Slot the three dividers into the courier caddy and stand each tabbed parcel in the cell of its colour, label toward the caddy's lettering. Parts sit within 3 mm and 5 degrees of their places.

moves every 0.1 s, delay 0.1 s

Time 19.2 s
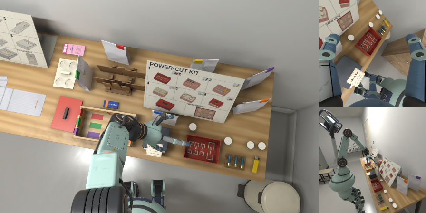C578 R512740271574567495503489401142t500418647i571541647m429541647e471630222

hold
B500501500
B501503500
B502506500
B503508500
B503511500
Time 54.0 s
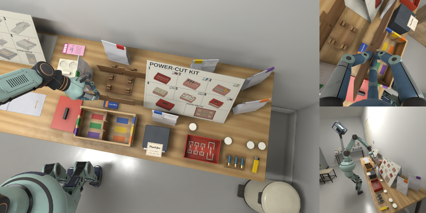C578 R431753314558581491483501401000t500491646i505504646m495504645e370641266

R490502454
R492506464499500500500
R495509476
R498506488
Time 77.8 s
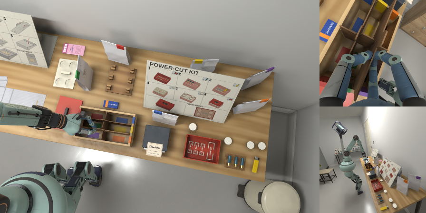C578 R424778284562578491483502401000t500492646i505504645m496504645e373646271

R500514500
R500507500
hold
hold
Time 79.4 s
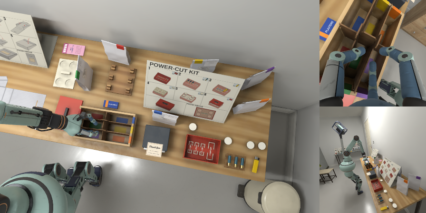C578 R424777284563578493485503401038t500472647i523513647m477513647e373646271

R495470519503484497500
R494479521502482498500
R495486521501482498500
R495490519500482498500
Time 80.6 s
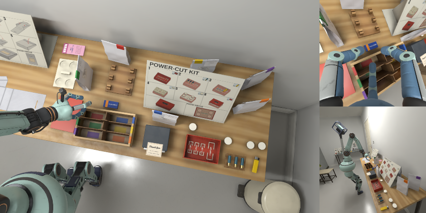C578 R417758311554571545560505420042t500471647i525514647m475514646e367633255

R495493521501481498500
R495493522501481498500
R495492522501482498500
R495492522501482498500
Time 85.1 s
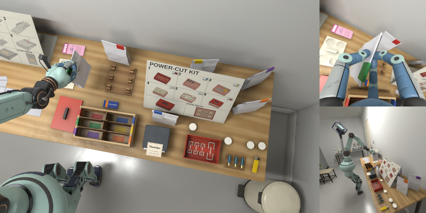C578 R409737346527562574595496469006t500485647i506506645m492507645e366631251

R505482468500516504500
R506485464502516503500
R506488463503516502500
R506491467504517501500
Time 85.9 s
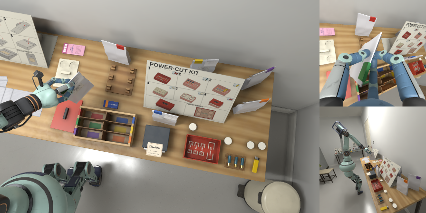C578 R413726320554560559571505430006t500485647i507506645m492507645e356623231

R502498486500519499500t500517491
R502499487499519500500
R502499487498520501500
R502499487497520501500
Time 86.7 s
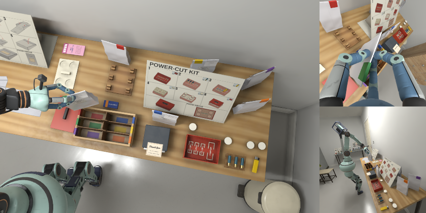C578 R416724307576562518522501403006t500485647i507506645m492507645e355624236

R503501480498519502500
R505506473499518502500
R507511468499516501500
R505517475499511501500
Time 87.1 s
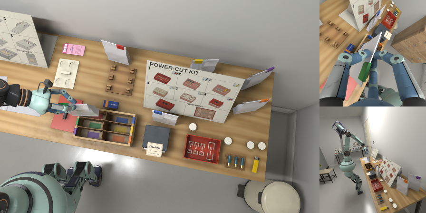C578 R417725297576565495494499400006t500485647i507506645m492507645e356625239

R503519485499507501500
R501512495
R500504499
hold
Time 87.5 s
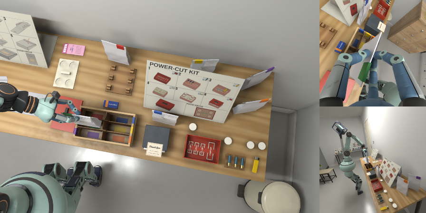C578 R419732290574566486483498402006t500485647i507506645m492507645e357626243

hold
R500510500499499499500
R500520499
R500528499500499499500
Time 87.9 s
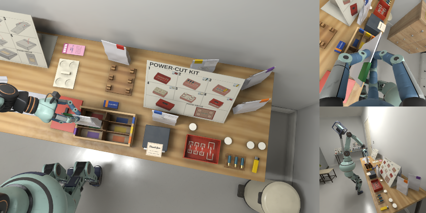C578 R419735290575565486483497401006t500485647i507506645m492507645e358628247

R500532500
R499537500
R499539500
R499534500
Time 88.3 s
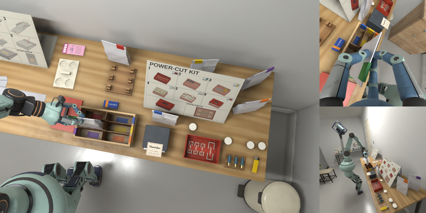C578 R419747290575564486484498401006t500485647i507506645m492507645e360632256

R500525500
R500517499
R500510499
R500505500
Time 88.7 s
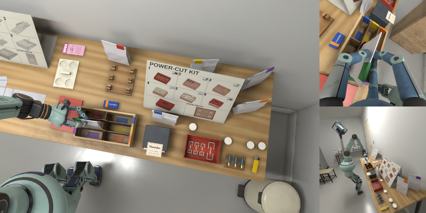C578 R418759290575564486484498401006t500485647i507506645m492507645e362639266

hold
hold
Rt500513493i499492497m501491497
R500500501t500504498i500497499m500497499
Rt500499500i501501500m499501500
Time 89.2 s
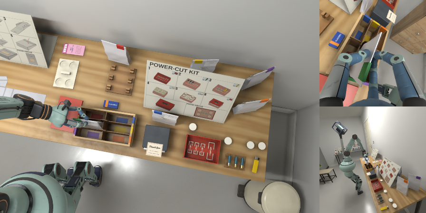C578 R418760290575564486484498401007t500485647i507506645m492507645e362640267

Rt500497500i503502500m497502500
Rt500495500i505502500m495502500
Rt500493499i511504501m490504501
Rt500496499i509503501m493502501
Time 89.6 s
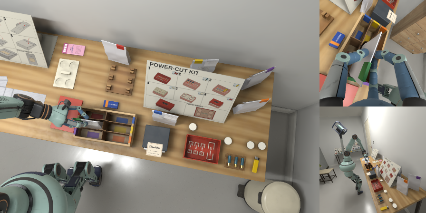C578 R418760290575565486484498401015t500480647i510508645m488509645e362640267

Rm495501501
R500497501t500494500i508504501m492503501
R500486501i508504501m492504501
R500474502t500495500
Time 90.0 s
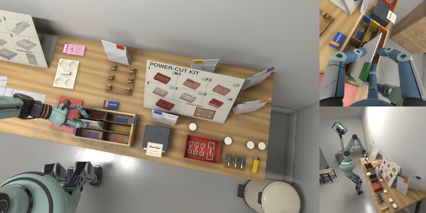C578 R418759290575565486484498401033t500474646i521512646m479512646e362640266

R499463508501501499500
R497458518502502498500
R494465532502502500500
R491477544502502501500
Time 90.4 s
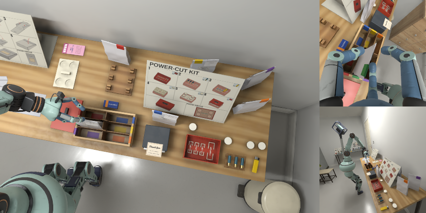C578 R418743295576564486482500402041t500471646i525514647m475514647e359633256

R491490551501502502500
R490498553500502504500
R490504553500502505500
R491507552501503505500
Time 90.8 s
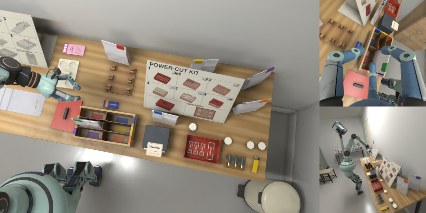C578 R413739318572568485479500402042t500471646i525514647m475514647e358637263

R491509552502503505500
R491510552502503505500
R491510550502502505500
R492511545502501504500
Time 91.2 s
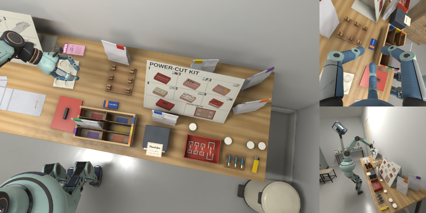C578 R409743340565573482474500404042t500471646i525514647m475514647e359649277

R494513535502501503500
R496513523501501502500
R498507510
R499502503
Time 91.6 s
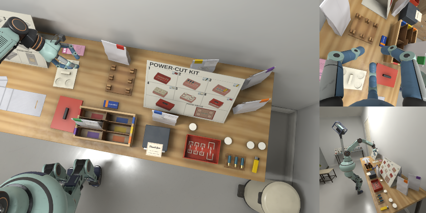C578 R406749353562576482472500404042t500471646i525514647m475514647e360661287

hold
hold
hold
B503495500
B507489500
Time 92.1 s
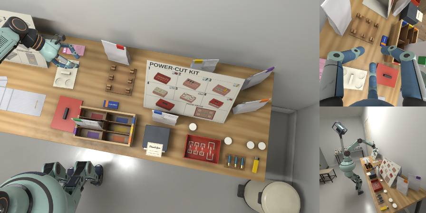C578 R406749353562576482472500404042t500471646i525514647m475514647e359662288

R502501501 B511481500
B514475500
B517471500
B518469500
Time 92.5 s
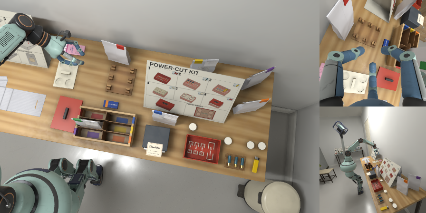C578 R413748358562576482472500404042t500471646i525514647m475514647e366662292

B519467499
B519467499
B517470500
B515475500
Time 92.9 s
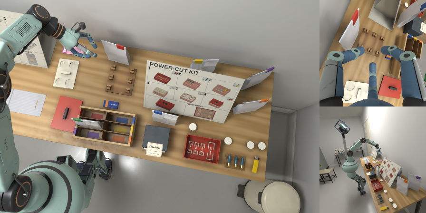C578 R427749367562576482472500404042t500471646i525514647m475514647e380662301

B511481500
R498499499500500500500 B507488500
B503495500
hold
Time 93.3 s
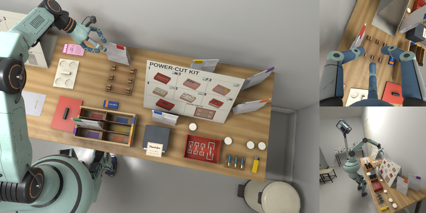C578 R436749373562577482472500404042t500471646i525514647m475514647e389662307

hold
hold
hold
R502495505
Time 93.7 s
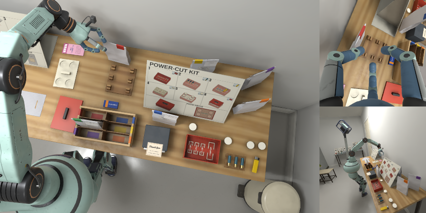C578 R436748373562576482472500404042t500471646i525514647m475514647e389662307

R503490510
R506492517
R508499521
R507506518
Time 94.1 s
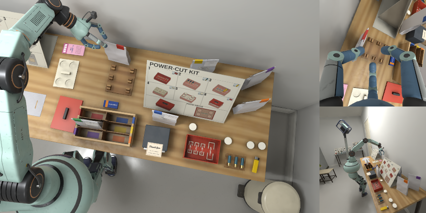C578 R437745377562576482472500404042t500471646i525514647m475514647e390665309

R504509511
R502506505
hold
hold
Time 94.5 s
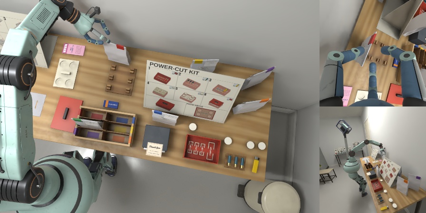C578 R439748382562576482472500404042t500471646i525514647m475514647e391672312

hold
R506510498t500505500i495497500m504498500
R511520496
R511524496t500505500i495497499m504498500
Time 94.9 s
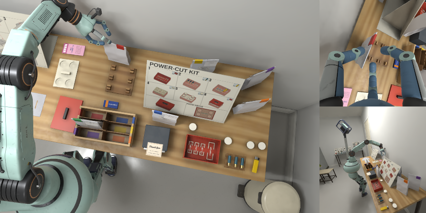C578 R441751382562576482472500404037t500474646i523513647m477514647e391672313

R506523498t500505500i495497499m504497500
R502519499t500504500i495497500m504497500
R500513500t500505500m504497500
R500506500t500505500i496498500m504498500
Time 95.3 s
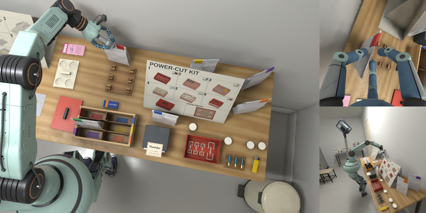C578 R443760381562576482472500404025t500480646i517510647m481510647e393676314

Rt500505500i495497500m505498500
R500500500t500505500i495497500m505498500
Rt500505500i495498500m505497500
Rt500499500i495497500m505497500
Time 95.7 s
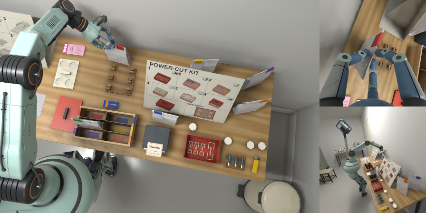C578 R443761381562576482472500404014t500485647i512507647m486509647e393676314

Ri500500499m505496499
Ri501500499m506495499
Rm505496499
Rm505496499
